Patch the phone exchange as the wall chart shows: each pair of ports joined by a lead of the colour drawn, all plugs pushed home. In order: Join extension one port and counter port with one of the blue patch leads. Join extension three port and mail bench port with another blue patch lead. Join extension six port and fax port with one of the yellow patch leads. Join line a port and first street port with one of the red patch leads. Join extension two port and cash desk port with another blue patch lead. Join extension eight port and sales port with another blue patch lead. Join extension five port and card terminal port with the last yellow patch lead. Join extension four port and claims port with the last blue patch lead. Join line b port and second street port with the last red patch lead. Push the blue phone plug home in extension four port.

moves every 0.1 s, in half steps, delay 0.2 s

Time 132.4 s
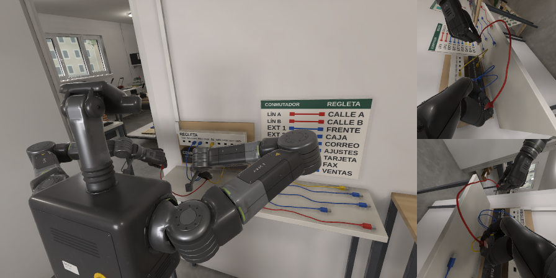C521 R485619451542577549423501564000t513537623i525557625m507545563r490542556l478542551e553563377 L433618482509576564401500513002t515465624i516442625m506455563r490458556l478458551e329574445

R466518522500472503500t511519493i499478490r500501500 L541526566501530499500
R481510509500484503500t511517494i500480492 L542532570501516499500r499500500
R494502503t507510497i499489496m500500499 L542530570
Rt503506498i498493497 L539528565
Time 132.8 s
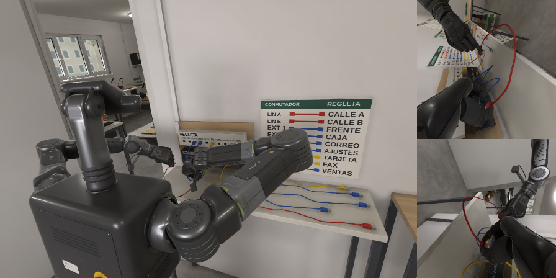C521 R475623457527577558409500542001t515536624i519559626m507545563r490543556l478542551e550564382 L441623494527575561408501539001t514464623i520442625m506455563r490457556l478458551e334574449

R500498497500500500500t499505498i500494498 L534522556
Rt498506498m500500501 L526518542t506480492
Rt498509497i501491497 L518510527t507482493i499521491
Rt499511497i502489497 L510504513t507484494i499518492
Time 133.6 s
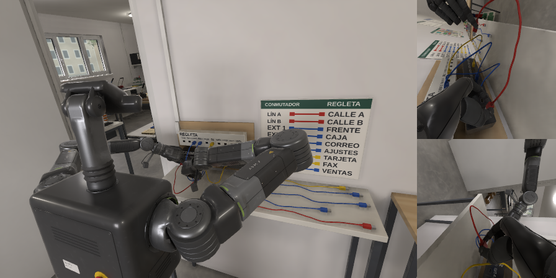C521 R475623457526577559408500540002t517535624i516560626m507545563r490543556l478542551e550564382 L451630510527574561408501540003t517466624i518442625m506455563r490457556l478458551e349580457

Rt500510497i502489497m500500499
hold
Lt499491497i501509497
Rt499509497i501490497
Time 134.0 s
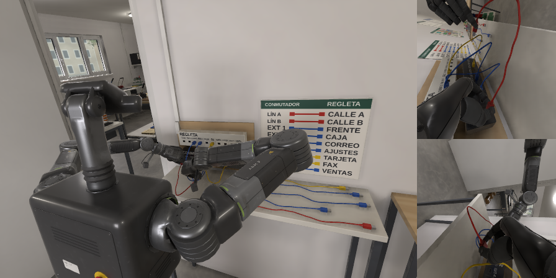C521 R475623457526577559408500540002t517535624i516560626m507545563r490543556l478542551e550564382 L451630510527574561408501540003t519466624i516441625m506455563r490457556l478458551e349580457

Ri501491497 L503496497
Rt500508498
Rt500507498
Ri501492497 Lt499490497i502510496
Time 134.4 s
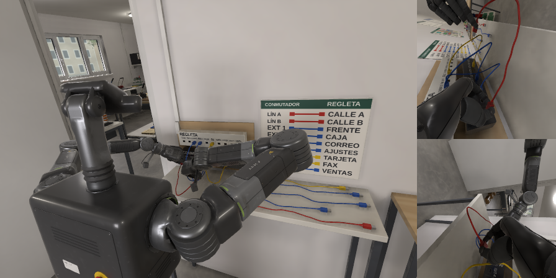C521 R475623457526577559408500540002t516535624i516560626m507545562r490543556l478542551e550564382 L451630510527574561408501540003t518466624i516441625m506455563r490457556l478458551e349580457

hold
Lt499489497i502512496
Rt501509497i502491497 L503498497501504501500t499486495i502514495
Rt501510497i502490497 L504496499501506504500i502515495
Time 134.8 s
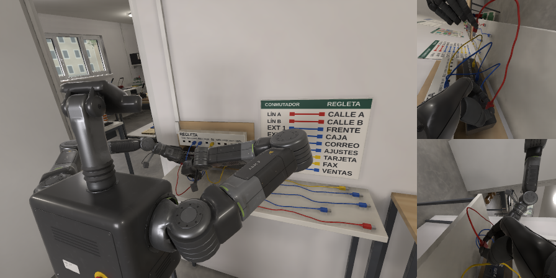C521 R475623457526577559408500540003t516534624i516559625m507545562r490543556l478542551e550564382 L451630510527574561408501540003t518466624i516441625m506455563r490457556l478458551e349580457

L507496502503510506500t500485495
Rt500510497i501489497 L510496504503512506500e515502507
L510498507503510506500e520500509
L508498506501506504500e514502506
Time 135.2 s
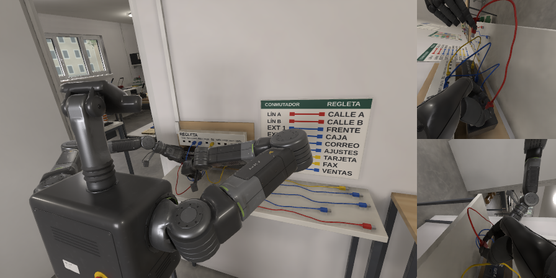C521 R475623457526577559408500540002t516535624i516560625m507545562r490543556l478542551e550564382 L452629511528574560411498545002t516465624i516441625m506455563r490457556l478458551e350580458

L511494506e511498503
Rt501509497i502490497 L508500506
Rt501508498i502491497 L507498507501502499500
L507498507t500485495i503517494
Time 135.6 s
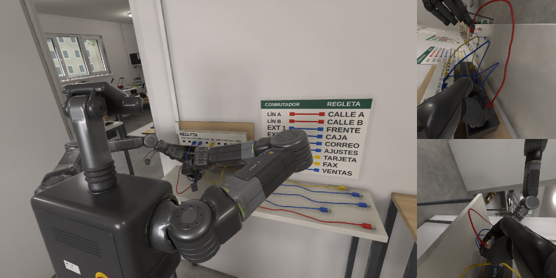C521 R475623457526577559408500540002t515535624i516559626m507545562r490543556l478542551e550564382 L454630512529575560413495548002t516465624i516441625m506455563r490457556l478458551e353580459

L504496510504504499500t500481493i504520492
Ri501492497 L502494514506506497500t499477491i504523490
L498492516507506496500t499474489i504526487
L501494513506506497500t500471487i502529485
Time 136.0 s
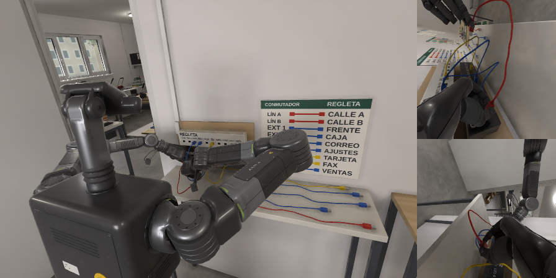C521 R474623457526577559408500540003t515534624i516559626m507545562r490543556l478542551e550564382 L455630513531574560414495551002t518466624i518442625m506455563r490457556l478458551e355581460

Rt501509497i501491497 L500496506t504469485i504531483
Li505529484
Rt501510497i501490497 L501494501501500499500
hold
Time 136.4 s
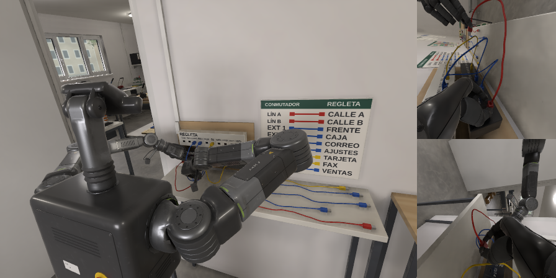C521 R475623457526577559408500540003t515535624i516560625m507545562r490543556l478542551e550564382 L454629515534572561416495554000t514463623i517445624m506455563r490457556l478458551e354583460

Ri501489497
Lt506469485
L503496506506500497500
L505498509507500496500
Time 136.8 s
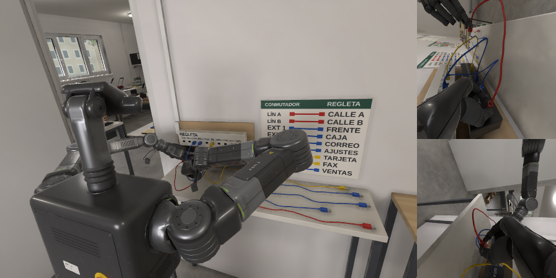C521 R475623457526577559408500540002t515535624i516560626m507545562r490543556l478542551e550564382 L454629515534572560416495554000t514464623i517445624m506455563r490457556l478458551e354583460

Rt501509497i502491497 L507498513511500495500
Rt501508497 L508498517511498495500
Ri501492497 L511498523509498495500
L511500520t505467484i505528485
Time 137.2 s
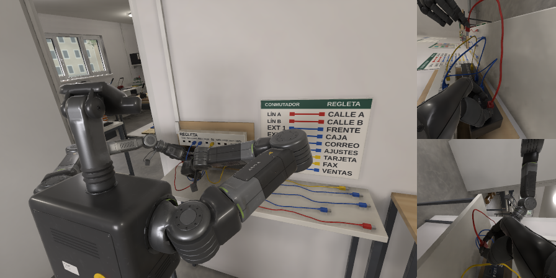C521 R474623457526577559408500540002t515535624i516559626m507545562r490543556l478542551e550564382 L454629515536568564416494554001t514466624i517444624m506455563r490457556l478458551e354584459

Rt501510497i501490497 L507500513
Rt501511497i502488496
Rt501512497i502487496
hold
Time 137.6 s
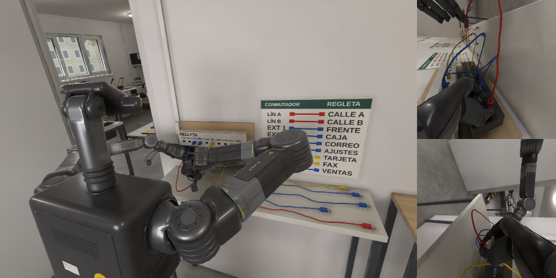C521 R475623457526577559408500540002t516535624i516560625m507545562r490543556l478542551e550564382 L456629517537566565416495554000t518464623i517444625m506455563r490457556l478458551e354585460

Rt501511496i502488496 Lt501473488i505526487
L501500504t500488496i502512496
Rt501509497i502490497 L500498497t500501500i500501500
L500498492t500501500i501500500
